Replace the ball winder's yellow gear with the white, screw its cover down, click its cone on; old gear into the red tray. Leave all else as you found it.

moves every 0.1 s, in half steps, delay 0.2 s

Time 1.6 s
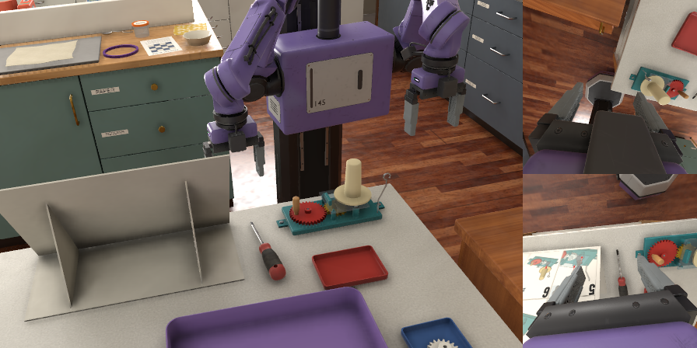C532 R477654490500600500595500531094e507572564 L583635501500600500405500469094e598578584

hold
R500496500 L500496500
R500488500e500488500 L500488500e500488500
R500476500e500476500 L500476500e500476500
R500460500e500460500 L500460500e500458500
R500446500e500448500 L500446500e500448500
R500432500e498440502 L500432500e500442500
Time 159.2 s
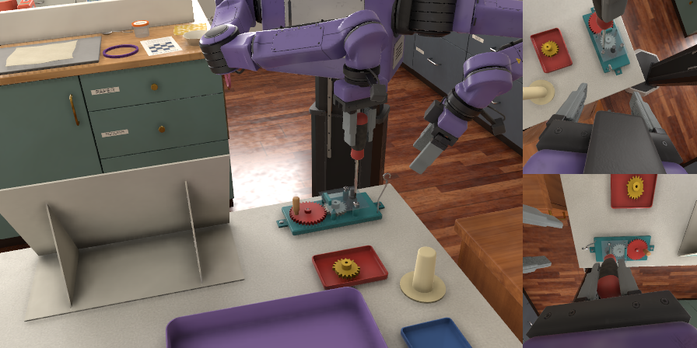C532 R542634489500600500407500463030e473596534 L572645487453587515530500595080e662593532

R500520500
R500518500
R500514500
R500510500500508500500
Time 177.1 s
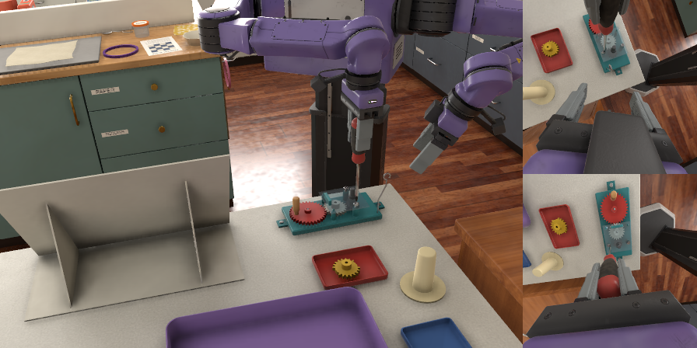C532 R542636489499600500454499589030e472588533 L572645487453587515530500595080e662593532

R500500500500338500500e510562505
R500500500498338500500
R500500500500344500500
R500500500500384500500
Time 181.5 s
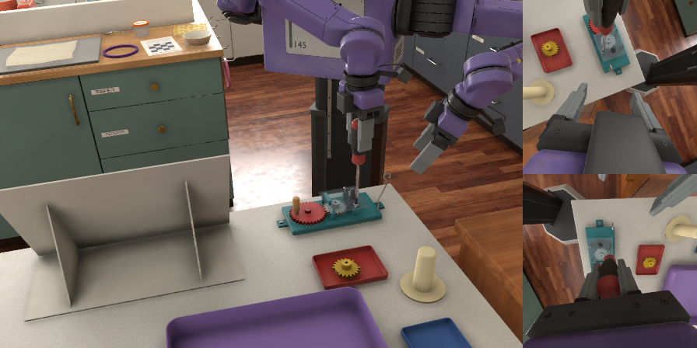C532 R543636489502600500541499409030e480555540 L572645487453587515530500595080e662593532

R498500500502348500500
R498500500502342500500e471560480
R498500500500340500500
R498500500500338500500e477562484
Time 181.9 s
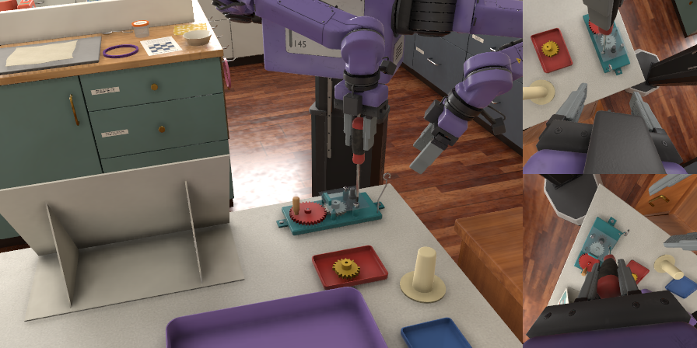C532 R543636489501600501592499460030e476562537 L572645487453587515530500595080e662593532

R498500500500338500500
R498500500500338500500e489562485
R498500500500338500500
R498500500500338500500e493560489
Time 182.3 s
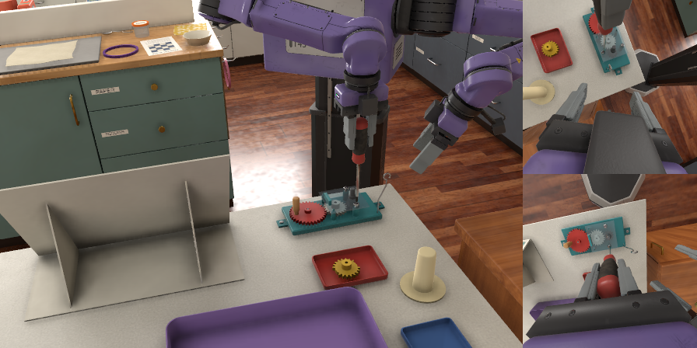C532 R542636489500600502590499543030e473571535 L572645487453587515530500595080e662593532

R498500500500338500500
R500500500500338500500e496558494
R500500500500338500500e500560494
R500500500500338500500
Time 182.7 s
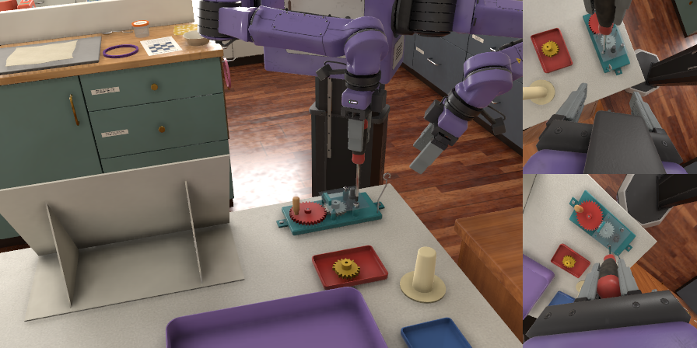C532 R542636489499600501527499596030e472580533 L572645487453587515530500595080e662593532

R500500500500336500500e502558498
R500500498500338500500e504556500
R500500500500338500500e508562501
R500500498500338500500
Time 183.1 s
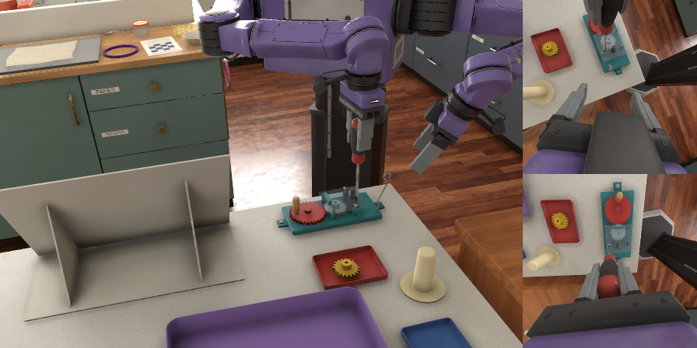C532 R542636489499600500445499583030e472589533 L572645487453587515530500595080e662593532

R500500500500338500500e510558505
R500500500500336500500
R500500500500344500500
R502502500500384500500
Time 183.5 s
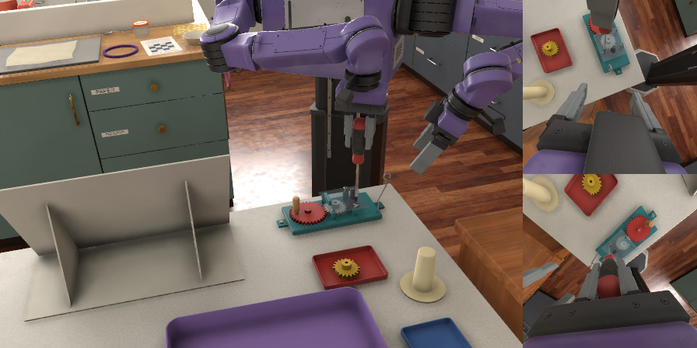C532 R542636489499600499401499513030e473597534 L572645487453587515530500595080e662593532

R502504500e500510502
R500510500
R500516502
hold
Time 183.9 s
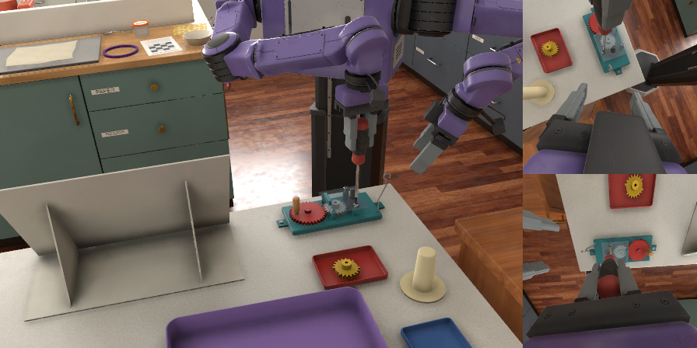C532 R543637489500600498407499464030e474601534 L572645487453587515530500595080e662593532

R500510502500506500500
R498508502500548500500
R498508500502594500500e492472497
R498508500502634500500e492460495
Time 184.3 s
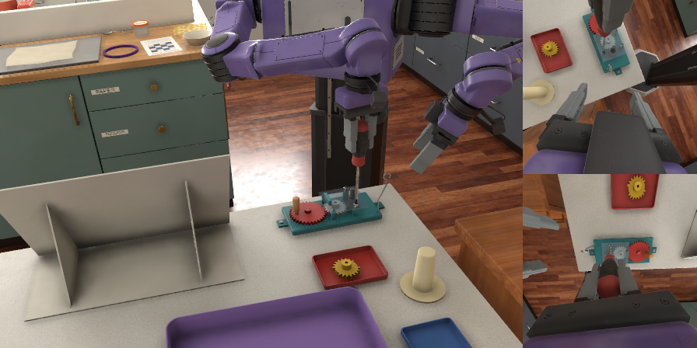C532 R543638489500600497406499467030e473601534 L572645487453587515530500595080e662593532

R498508500502654500500e494454496
R498508500502662500500e492450497
R498508502502664500500e494448498
R498508502502666500500e498448496
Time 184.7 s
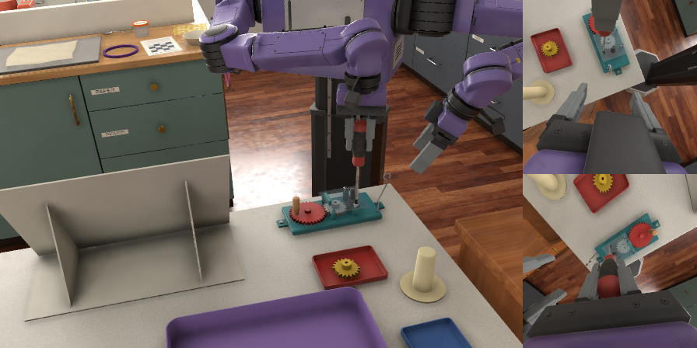C532 R542638489499600498407500537030e472594533 L572645487453587515530500595080e662593532

R498508502502666500500e500444500
R498508502504666500500e502444500 Le502498500
R500508502504666500500e506444502
R500508504504664500500e506446504
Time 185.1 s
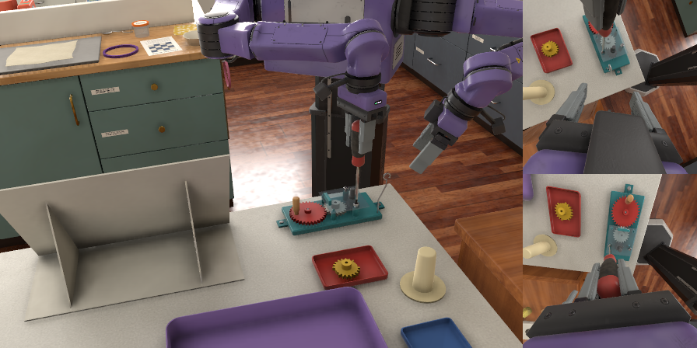C532 R542638489499600499468501595030e471585533 L572645487453587515530500595080e662593532

R500508504502664500500e508448505
R500508504502664498500e510448505
R502508502502666498500e508456507
R502508502504666498500e507458509
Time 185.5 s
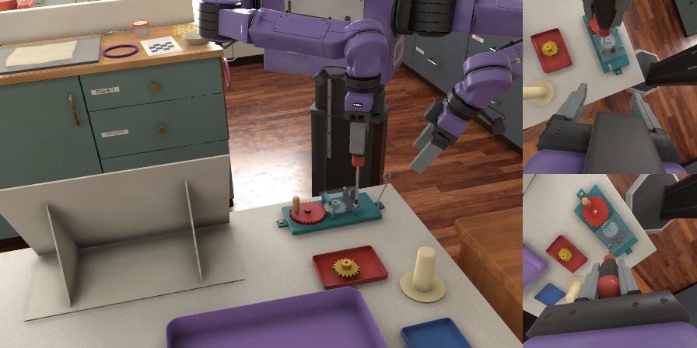C532 R542638489499600500550501587030e472577534 L572645487453587515530500595080e662592532

R502508502504666498500e511458509
R502508502502666498500e513454511
R502508502502666498500e517448513
R502508502502664498500e521448513
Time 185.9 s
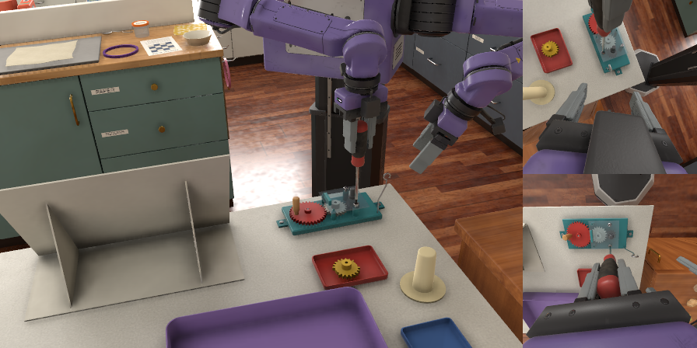C532 R542638489500600501598500518030e474569535 L572645487453587515530500595080e662592532

R502508500502664498500e525448516
R502508500500664498500e529448518
R502508500500658498500e533450518
R502508500500618500500
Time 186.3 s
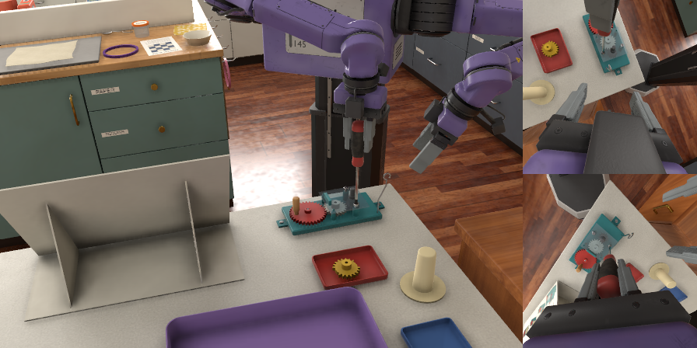C532 R542638489501600500578499438030e477561538 L572645487453587515530500595080e662592532

R502508500500572500500
hold
hold
hold
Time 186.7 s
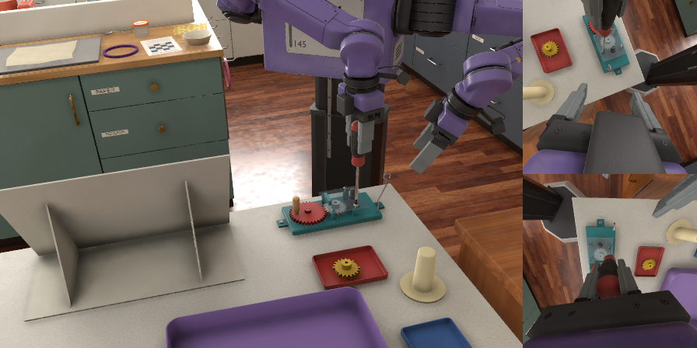C532 R543638489501600499539499408030e481556540 L572645487453587515530500595080e662592532

hold
R500498500
R500490500
R500488500
R500488500500492498500
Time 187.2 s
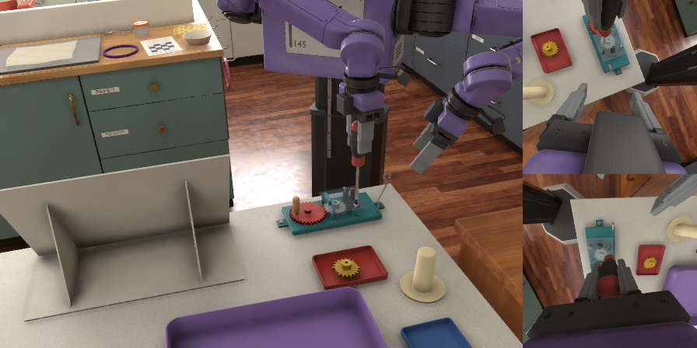C532 R543638489501600499537499407030e481556540 L572645487453587515530500595080e662592532

R500494502500452500500e484516493
R500498502500406500500
R498500502502368500500e469550480
R498500500502348500500
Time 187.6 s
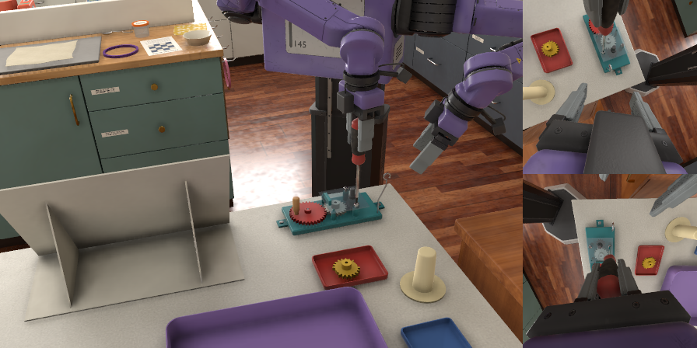C532 R543637489502600500547499412030e479557539 L572645487453587515530500595080e662592532

R498500500502342500500e471560480
R498500500500338500500
R498500500500338500500e477562484
R498500500500338500500
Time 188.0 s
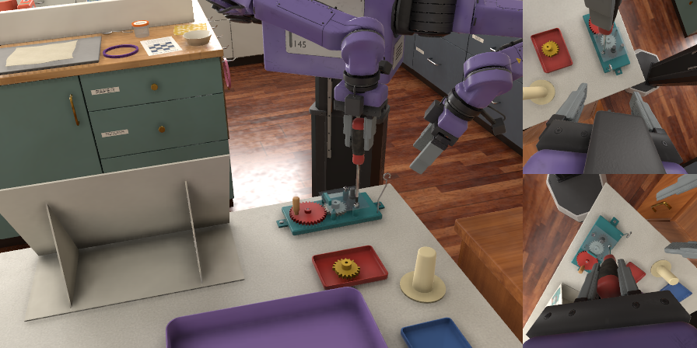C532 R543637489501600501595500470030e475565536 L572645487453587515530500595080e662592532

R498500500500338500500e487562487
R498500500500338500500
R498500500500338500500e491558491
R500500500500338500500e497560492
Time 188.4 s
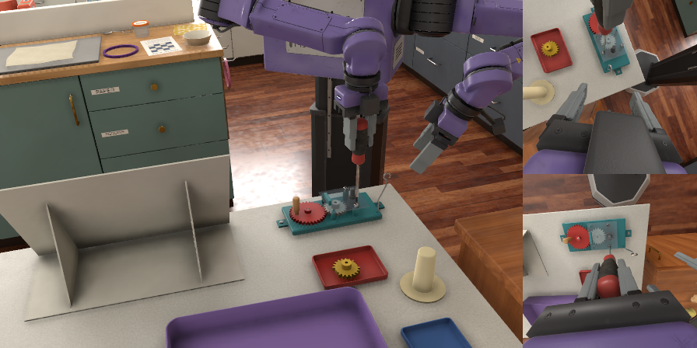C532 R542637489500600502585499552030e473574534 L572645487453587515530500595080e662592532

R500500500500338500500
R500500498500338500500e498560496
R500500498500338500500
R500500500500338500500e500558500
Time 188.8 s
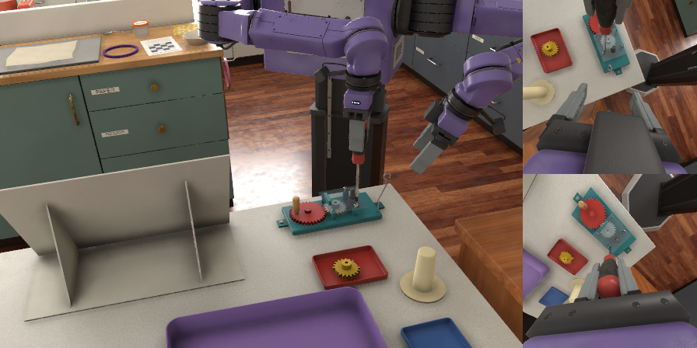C532 R542637489499600501516499599030e472583533 L572645487453587515530500595080e662592532

R500500500500338500500
R500500500500338500500e504558502
R500500500500338500500e510560503
R500500500500338500500
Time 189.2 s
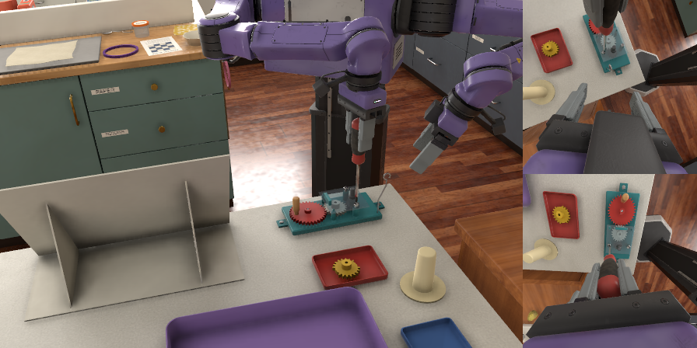C532 R542637489499600500436499577030e472591533 L572645487453587515530500595080e662592532

R500500500500336500500e512560507
R500500500500344500500
R502502500500384500500e506528504
R500504500
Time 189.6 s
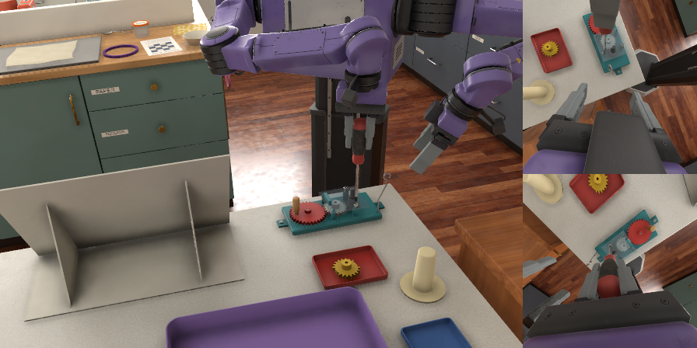C532 R542637489499600499400499502030e474600534 L572645487453587515530500595080e662592532

R500510500
R500516500
R500514502
R500510502500498500500
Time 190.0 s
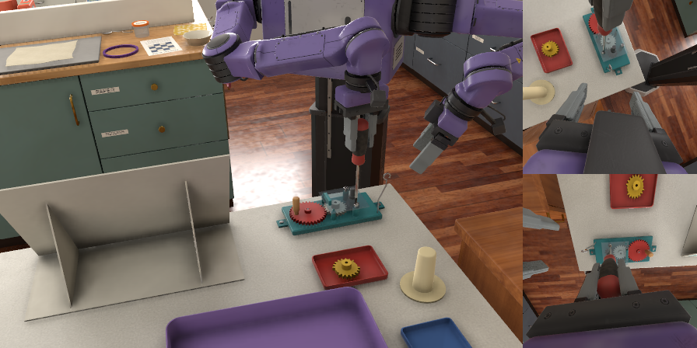C532 R542637489500600499407499464030e474602534 L572645487453587515530500595080e662593532

hold
hold
hold
R498508500502532500500
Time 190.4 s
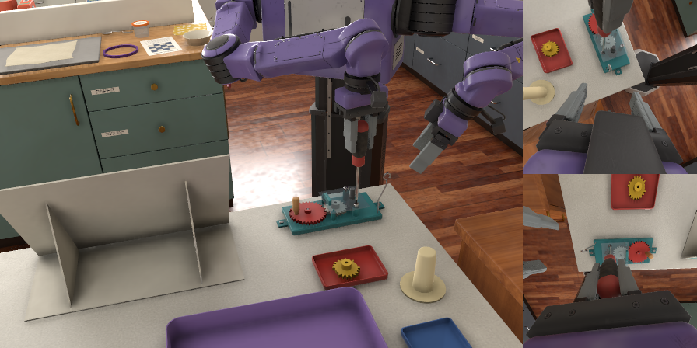C532 R543638489500600497407499463030e474602534 L572645487453587515530500595080e662593532

R498508500502562500500
R498508500502590500500e494470496
R498508498502602500500e492468497
R498508500502606500500e496468496
